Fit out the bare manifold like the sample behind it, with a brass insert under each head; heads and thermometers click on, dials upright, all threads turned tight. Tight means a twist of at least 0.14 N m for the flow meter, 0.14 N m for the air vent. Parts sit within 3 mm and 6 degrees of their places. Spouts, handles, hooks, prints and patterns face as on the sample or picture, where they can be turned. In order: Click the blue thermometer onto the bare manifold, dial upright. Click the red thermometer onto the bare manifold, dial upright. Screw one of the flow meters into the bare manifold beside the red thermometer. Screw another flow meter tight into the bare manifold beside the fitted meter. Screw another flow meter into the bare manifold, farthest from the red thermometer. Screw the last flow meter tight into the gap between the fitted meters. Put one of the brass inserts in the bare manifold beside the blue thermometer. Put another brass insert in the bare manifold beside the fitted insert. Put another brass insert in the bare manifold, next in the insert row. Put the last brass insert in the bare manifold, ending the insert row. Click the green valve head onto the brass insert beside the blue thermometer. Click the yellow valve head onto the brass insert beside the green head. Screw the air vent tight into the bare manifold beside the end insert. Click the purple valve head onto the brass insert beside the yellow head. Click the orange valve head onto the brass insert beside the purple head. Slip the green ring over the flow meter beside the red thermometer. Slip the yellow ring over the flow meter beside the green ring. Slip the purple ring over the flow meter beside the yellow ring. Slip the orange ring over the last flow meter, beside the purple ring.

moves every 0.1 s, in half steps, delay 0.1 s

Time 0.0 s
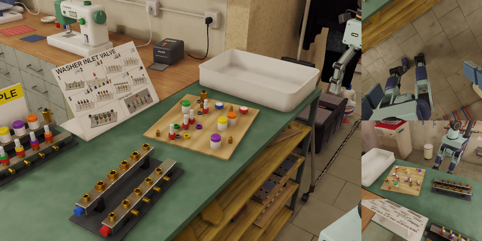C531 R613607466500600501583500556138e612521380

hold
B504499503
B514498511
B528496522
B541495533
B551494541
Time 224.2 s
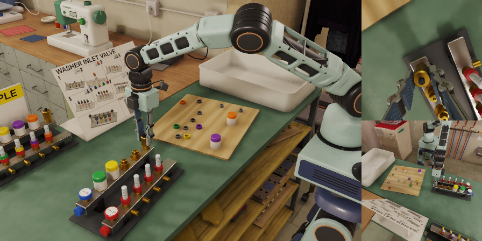C531 R465665492499600500569500428029e539564457

R501502504500610497500e489524472
R501502504500610497500
R501502504502602499500
R500500503502564499500
hold
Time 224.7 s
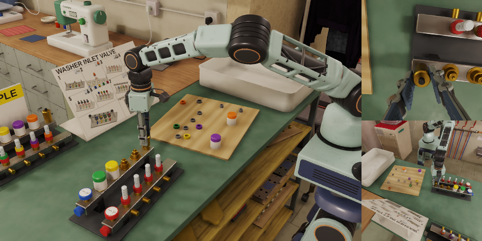C531 R465665492500600500477500403029e537570450

hold
R501500504500500500500
hold
R500502503502500499512
hold
R501502502500498500500
hold
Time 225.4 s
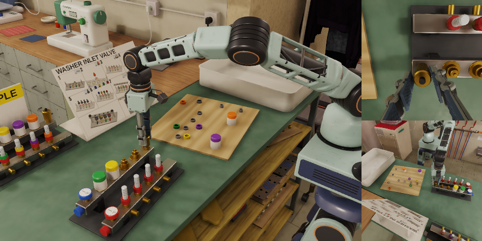C531 R465666492500600500475500403039e537570450

R500498500500492500500
R499496498500454500500e503496503
R500496497500412500500
R502498499500392500500
R501498502498388501500
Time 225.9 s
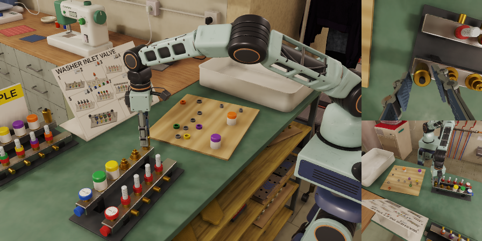C531 R465665492500600500509500400041e538569451

R500500500497388500500
R500500500500388500500
R500500500500390500500e506488519
R502500499500390500500
R500500500500388500500
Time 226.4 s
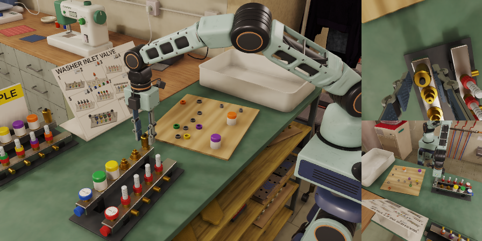C531 R465665492500600500591500459041e539564457

R500500500499388498500
R500500500499390498500
R500498500498388501500
R500500500498388501500e505492522
R500500500500390500500
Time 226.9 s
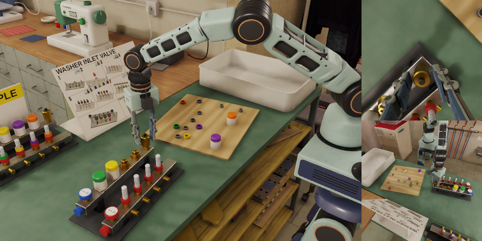C531 R465665492500600500581500558041e541561465

R499500498499390498500
R500498500499388498500
R501500502500390500500
R500500500498390501500
R500500500497390500500
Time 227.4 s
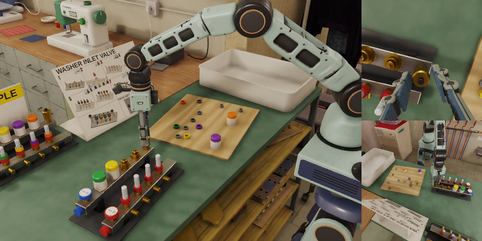C531 R465665492500600500489500599041e543560472

R500500500500388500500
R502502499500390500500
R502500499500390500500
R498500501500388500500e504502523
R498500501498390501500
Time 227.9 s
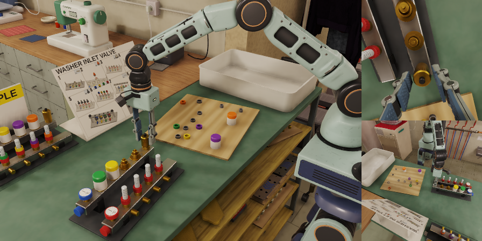C531 R465665492500600500409500541041e544559480

R499500498497388500500
R501500502499388498500
R500500500500388500500
R500500500498388501500
R500500500498388501500
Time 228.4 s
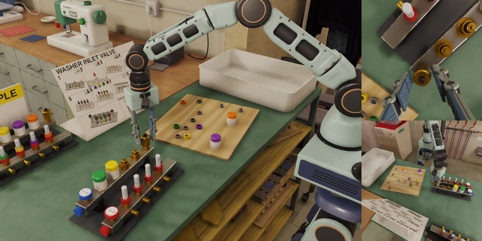C531 R465665492500600500419500442041e545560487

R500500500500398500500e503504519
R502500499500436500500
hold
R500502500
R499500498500500500500
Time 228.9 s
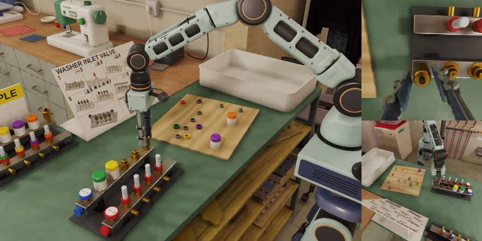C531 R465665492500600500477500403041e546561492

R499500498
R500500500500500500460
hold
hold
hold
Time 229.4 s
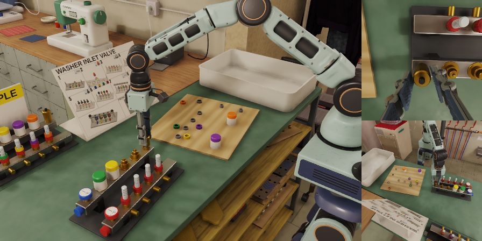C531 R465665492500600500477500403030e546561492

hold
hold
R500500500500508500500
R500500500500548500500
R500500500500588500500
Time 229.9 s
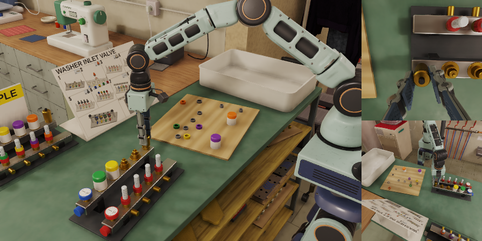C531 R465665492500600500475500403029e546561492

R501500502500606500500
R501500502502612499500
R501500502502612499500
R501500502502612499500
R501500502502612499500
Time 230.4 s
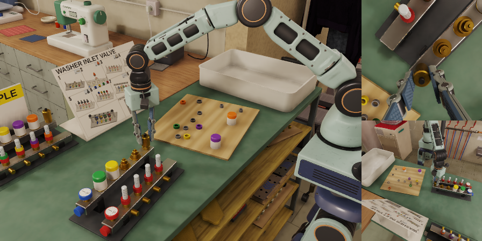C531 R465665492500600500407499464029e545560485

R501500502502612499500
R501500502502612499500e493500464
R501500502502612499500
R501500502502612499500
R501500502500612497500
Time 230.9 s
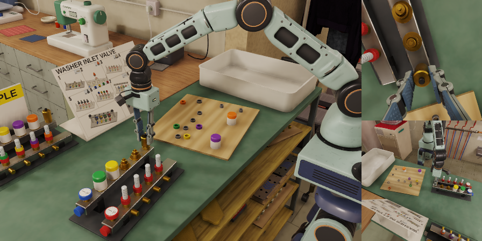C531 R465665492499600500422499563029e544559477

R501500502500610497500
R501500502502610499500
R501500502502610499500
R501500502502612499500
R501500502502612499500
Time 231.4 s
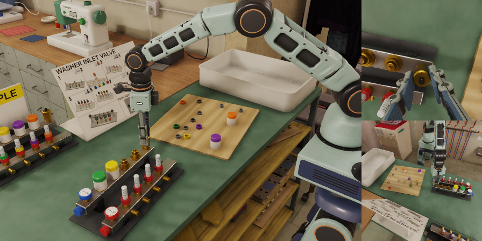C531 R465665492500600500526500597029e542560469

R501500502502610499500e491510468
R501500502502612499500
R501500502502612499500
R501500502502612499500
R501500502502610499500
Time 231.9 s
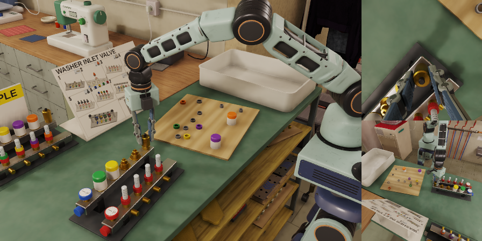C531 R465665492499600500594501535029e541562463

R501500502502610499500
R501500502502610499500e490520469
R501500502502610499500
R501500502500610497500
R500500503500610497500
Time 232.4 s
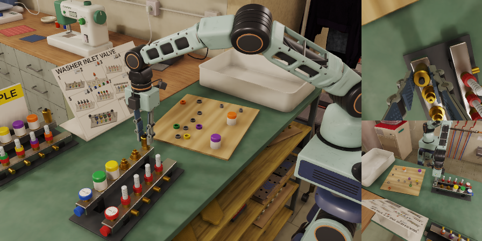C531 R465665492499600500570501429029e539566454

R500500503502612499500
R500500503502612499500
R500500503500602500500
R500500503500564500500
R500500503500524500500
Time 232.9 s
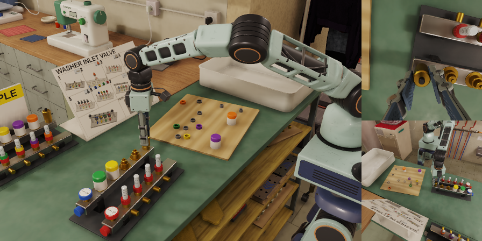C531 R465665492500600500486500401029e538569450

hold
hold
R500500503500498500512
hold
hold
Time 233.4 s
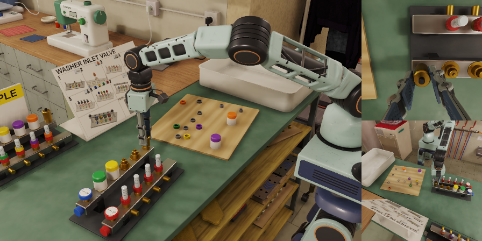C531 R465665492500600500475500403030e537570449

hold
R500500497500492500500
R500500497500454500500e500496503
R500500500500412500500
R500500500500392500500
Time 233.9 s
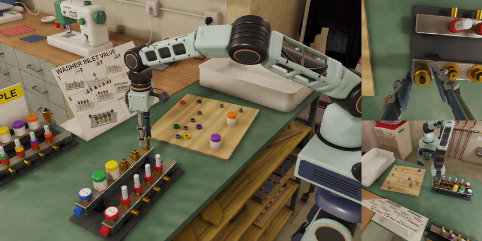C531 R465665492500600500499500400041e538569451

R500500500500388500500
R500500500500388500500
R500500500499388498500
R500500500499390498500e504490520
R500500500498390501500
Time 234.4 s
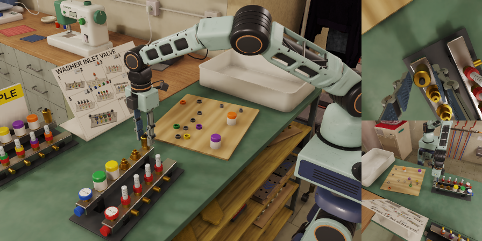C531 R465665492500600500586500449041e539565457

R502500499498388501500
R500498500500388500500
R500500500500390500500
R500500500499388498500
R500500500499390498500
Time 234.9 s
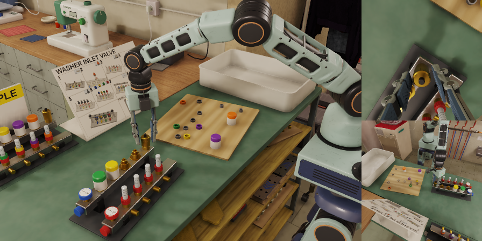C531 R465665492500600500591500540041e541562463

R500500500498390501500e505494522
R500500500498388501500
R500500500500388500500
R500500500500390500500
R500500500500388500500
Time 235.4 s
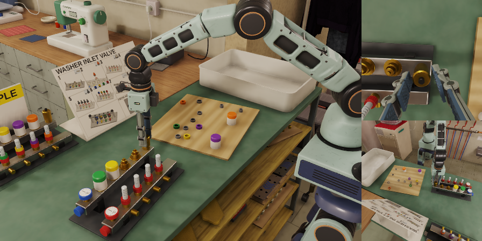C531 R465665492500600500511500599041e542560470

R500500500500390500500
R500500500499388498500
R500500500499390498500
R500500500498390501500
R500500500498390501500
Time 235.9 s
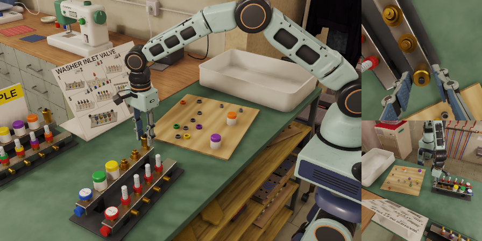C531 R465665492500600500420500559041e544560478

R500500500500390500500e503502521
R500502500500390500500
R502502499499388498500
R500500500499390498500
R500498500498388501500
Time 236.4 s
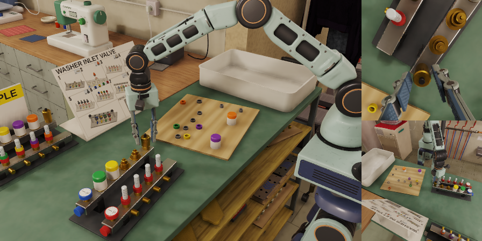C531 R465665492500600500408500460041e545560485

R500500500498388501500
R500500500500396500500
R498500501500438500500
R500500500500478500500
hold
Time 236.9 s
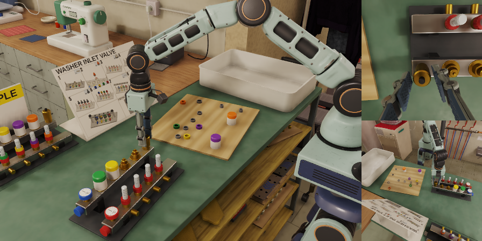C531 R465665492500600500474500403041e546562492

hold
R500500500500502500460
hold
hold
hold
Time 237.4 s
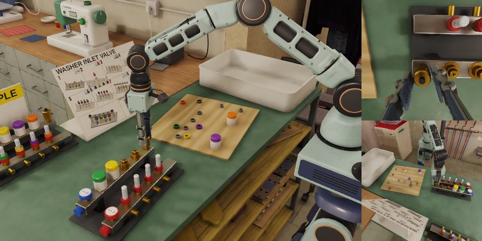C531 R465665492500600500476500403030e546562492

hold
hold
R500500500500508500500
R500500500500546500500
R500500500500588500500
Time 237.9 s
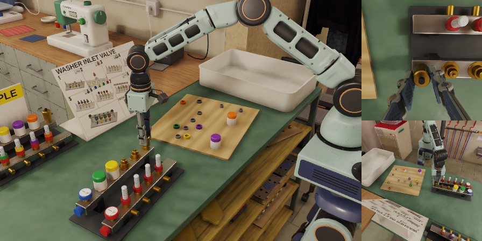C531 R465665492500600500469500405029e546562491

R500500500500608500500e494492468
R500500500500612500500
R500500500500610500500
R501500502502612499500
R501500502502612499500
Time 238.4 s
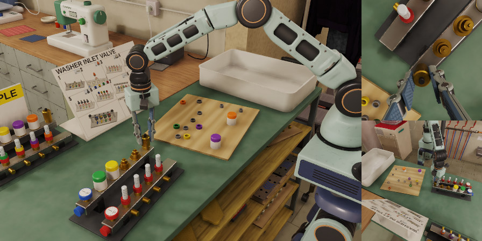C531 R465665492500600500406500465029e545560485

R501500502502610499500
R501500502502610499500
R501500502502612499500
R501500502502612499500
R501500502502610499500e491504465
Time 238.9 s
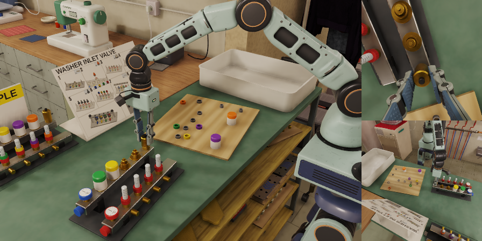C531 R465665492499600500423500564029e544559478

R501500502502612499500
R501500502502612499500
R501500502500612497500
R501500502500612497500
R501500502502612499500
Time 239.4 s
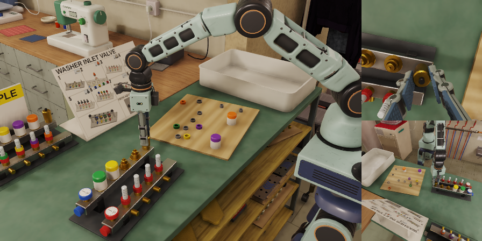C531 R465665492499600500517500599029e542560470

R501500502502612499500
R501500502502610499500
R501500502502612499500
R501500502502612499500e491514465
R500500500502612499500
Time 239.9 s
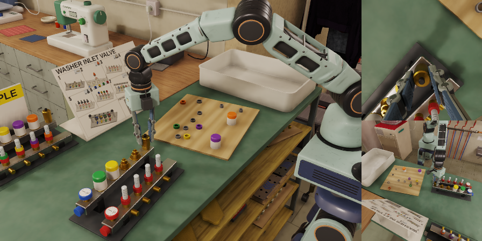C531 R465665492499600499594501534029e541562463

R500500500502612499500
R500500500502610499500
R500500500500612497500
R501500502500612497500
R500500500500612497500
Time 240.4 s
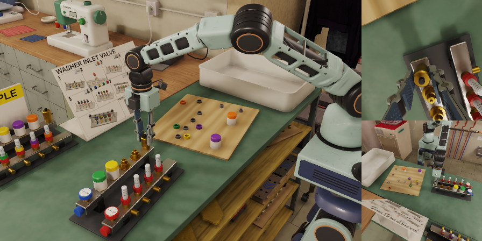C531 R465666492499600500576501436029e539565455

R500500500500608497500
R500500500500588497500
R501500502500568500500e493514485
R501500502500538500500
hold
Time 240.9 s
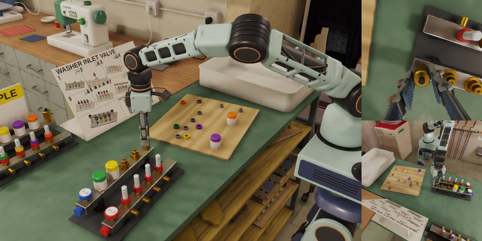C531 R465666492500600500499500400029e538569450

hold
R500500500500502500525
hold
hold
R500500500
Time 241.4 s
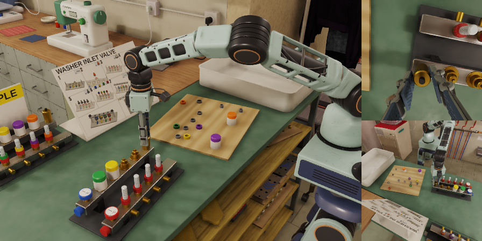C531 R465666492500600500493500400036e537570450

hold
hold
R500498500
R500482500
R500462500
R503442500
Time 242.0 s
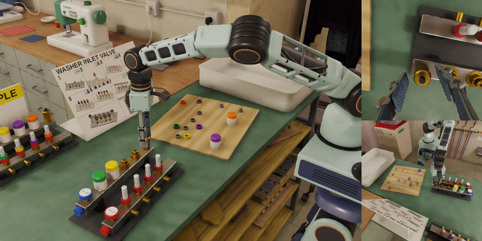C531 R465664492500600500493500400054e538569450

R510436502500498500500
R536452514500490500500
R566480525500480500500
R590500534500470500500
R597514536499464498500
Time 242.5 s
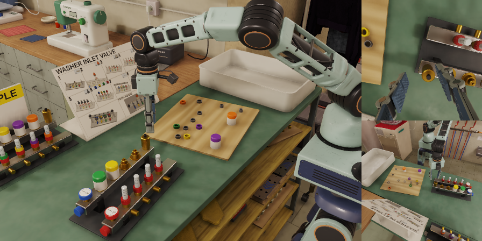C531 R473652495499600500501500400054e545558450

R601522537500460497500e541454507
R601524537502460499500e539458511
R599524536500460500500
R601526537499458498500
R599530539500460497500
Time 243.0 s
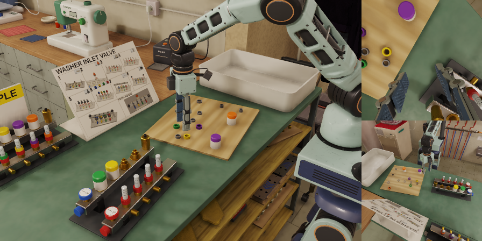C531 R499657505499600500536500407054e557544453

R594532535500460497500
R587536533502460499500
R574538528500460500500
R551536519500466500500
R526530509500476497500
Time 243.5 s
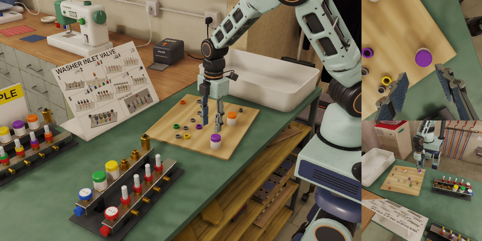C531 R524667514499600500569501427054e564538463

R510520502500486497500
hold
hold
hold
R499512498
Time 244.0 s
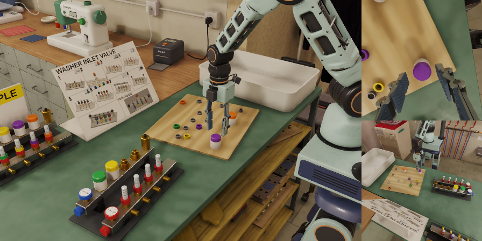C531 R527671516500600500577500436054e563538466

R497526497
R497538497
R497540497
R499534498
R500526500
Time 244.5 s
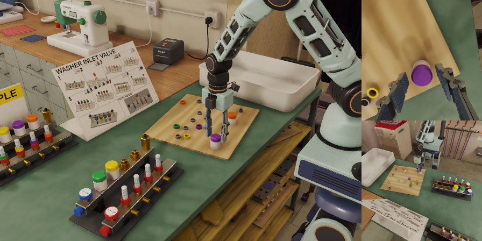C531 R527679515500600500577500436054e559542468

hold
R500504500
hold
hold
R500500500500500500460
R500500500500500500460
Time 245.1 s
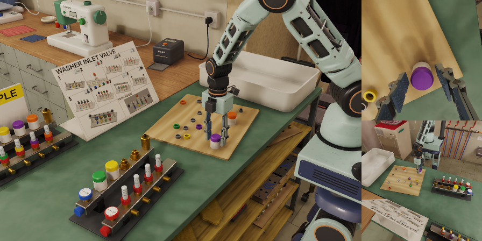C531 R527682515500600500577500436054e557544469

R500500500500500500460
R500500500500500500460
R500500500500500500490
R500500500500500500490
R500496500500500500490
